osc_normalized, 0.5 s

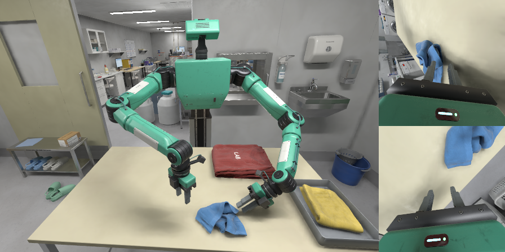R 673 -136 139, 0 0 -100, 77 63 0, 44. L 655 115 37, 2 -77 -64, -1 64 -77, 32. Base. Camera 1180 -108 679, -91 1 -42, 3 100 -4

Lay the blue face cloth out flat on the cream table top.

[0.000, 0.000, 0.000, 0.000, 0.000, 0.000, 0.20, 0.003, -0.052, -0.017, 0.012, 0.002, -0.014, 0.49, 0.000, 0.000, 0.000]
